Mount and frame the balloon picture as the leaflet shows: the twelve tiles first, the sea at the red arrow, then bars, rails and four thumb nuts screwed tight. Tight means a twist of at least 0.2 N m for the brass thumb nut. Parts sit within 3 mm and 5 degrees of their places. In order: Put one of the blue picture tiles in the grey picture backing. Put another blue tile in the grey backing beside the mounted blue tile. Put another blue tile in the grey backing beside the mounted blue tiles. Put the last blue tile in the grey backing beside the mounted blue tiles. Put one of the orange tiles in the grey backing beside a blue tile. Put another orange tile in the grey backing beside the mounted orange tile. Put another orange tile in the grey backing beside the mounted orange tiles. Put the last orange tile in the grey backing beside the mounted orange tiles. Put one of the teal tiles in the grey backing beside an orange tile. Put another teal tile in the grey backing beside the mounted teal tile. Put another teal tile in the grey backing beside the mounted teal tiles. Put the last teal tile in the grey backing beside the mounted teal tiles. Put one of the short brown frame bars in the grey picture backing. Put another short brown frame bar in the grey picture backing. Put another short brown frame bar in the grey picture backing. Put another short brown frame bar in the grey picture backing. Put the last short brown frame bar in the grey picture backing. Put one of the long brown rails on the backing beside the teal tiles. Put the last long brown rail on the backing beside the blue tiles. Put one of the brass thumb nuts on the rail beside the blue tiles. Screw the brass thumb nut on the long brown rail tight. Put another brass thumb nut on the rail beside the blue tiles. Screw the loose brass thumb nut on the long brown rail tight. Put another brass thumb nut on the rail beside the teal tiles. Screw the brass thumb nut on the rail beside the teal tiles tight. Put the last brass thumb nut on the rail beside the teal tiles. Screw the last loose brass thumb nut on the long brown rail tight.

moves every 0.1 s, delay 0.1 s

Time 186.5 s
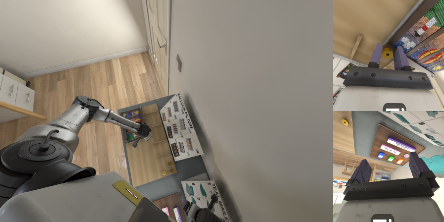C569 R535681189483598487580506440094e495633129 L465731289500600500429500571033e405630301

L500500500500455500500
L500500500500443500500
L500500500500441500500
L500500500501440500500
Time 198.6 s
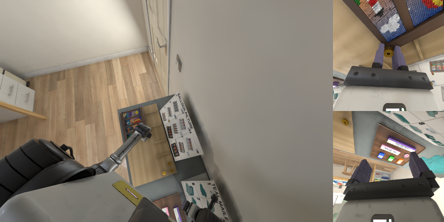C569 R535681188483598487580506440094e495633129 L465731289500600500564500577023e415655231

L500500500500560500500
L500500500500560500500
L500500500500560500500
L500500500500559500500
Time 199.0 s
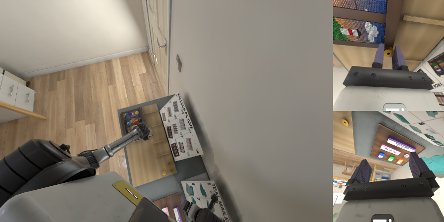C569 R535681189483598487580506440094e495633129 L465731289500600500600500503023e403652246

L500500500500559500500
L500500500500560500500
L500500500500560500500
L500500500500560500500
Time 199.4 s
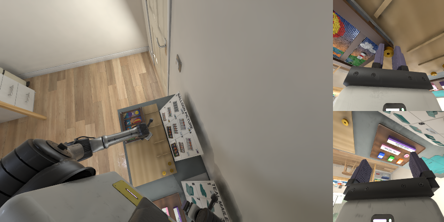C569 R535681189483598487580506440094e495633129 L465731289500600500569500427023e397647262

L499500500500560500500
L499500500500559500500
L499500500500559500500
L499500501500559500500
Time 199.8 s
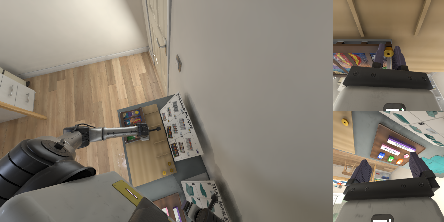C569 R535681189483598487580506440094e495633129 L465731289500600500491500400023e396642276

L499500501500560500500
L499500501500560500500
L499500501500559500500
L500501501500559500500
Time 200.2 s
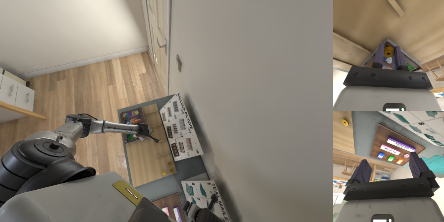C569 R535681188483598487580506440094e495633129 L465731289500600500419500441023e398637288

L500501501500559500500
L500501501500560500500
L500501501500560500500
L500501501500560500500
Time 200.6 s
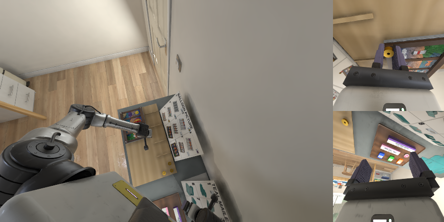C569 R535681189483598487580506440094e495633129 L465731289500600500402500521023e403632297

L500501501500551500500
L500501501500529500500
L500501501500510500500
hold
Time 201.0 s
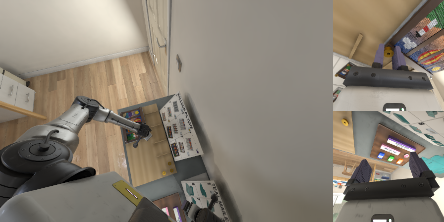C569 R535681188483598487580506440094e495633129 L465731289500600500429500571023e406630302

hold
L500500501500499500514
L500500501500499500510
hold
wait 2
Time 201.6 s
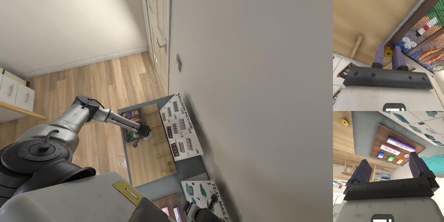C569 R535681189483598487580506440094e495633129 L465731289500600500429500571030e406630302

hold
L501500500500492500500
L501500500500470500500
L500500499500450500500
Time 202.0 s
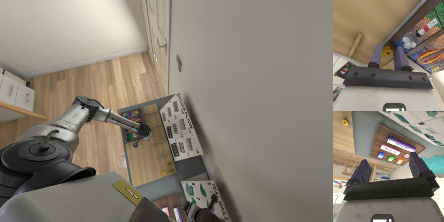C569 R535681189483598487580506440094e495633129 L465731289500600500418500557033e405631300

L499501499500442500500
L500500500500441500500
L500500500501440500500
L501500500501441500500
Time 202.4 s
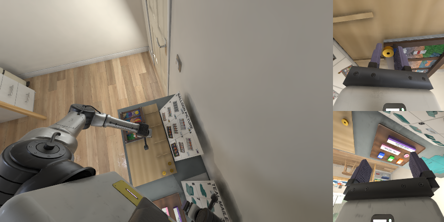C569 R535681189483598487580506440094e495633129 L465731289500600500403500478033e400635291

L500500499500441500500
L500500500500441500500
L500500500500440500500
L500500500500441500500
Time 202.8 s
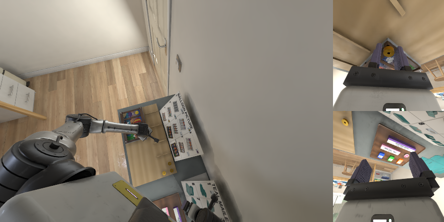C569 R535681189483598487580506440094e495633129 L465731289500600499452500412033e397640281

L500500500500441500500
L500500500500441500500
L500500499500441500500
L500500500501441501500
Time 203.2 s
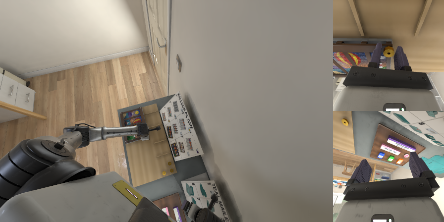C569 R535681189483598487580506440094e495633129 L465731289501600499534499406033e396645268

L500500500500441501500
L501500500500441500500
L500500500500441500500
L500500500501441500500
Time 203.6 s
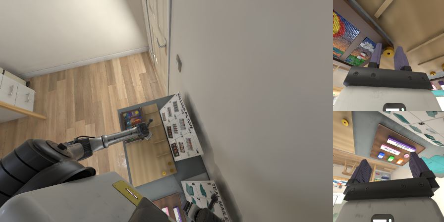C569 R535681189483598487580506440094e495633129 L465731289500600499593499463033e400650253

L500500500501440501500
L501500500500440501500e524510461
L501500500500441500500
L500500500501441500500
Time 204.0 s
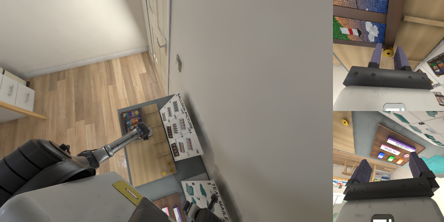C569 R535681189483598487580506440094e495633129 L465731289500600499589500546033e410654237

L500500499501441500500
L501500499500441500500e539504468
L502500501500441501500
L501500501500450501500
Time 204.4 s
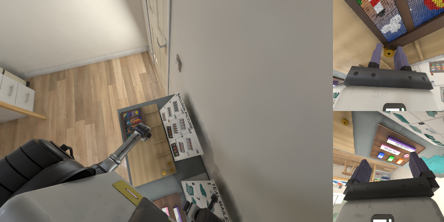C569 R535681189483598487580506440094e495633129 L464731289500600499525501597033e426656223

L501500500501472500500
L500499501501491500500
hold
hold
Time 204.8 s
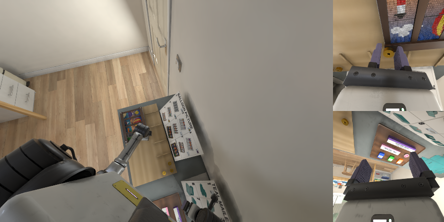C569 R535681189483598487580506440094e495633129 L464731289500600500500500600033e432656220

hold
L500500500500500500467
L500500500
hold
hold
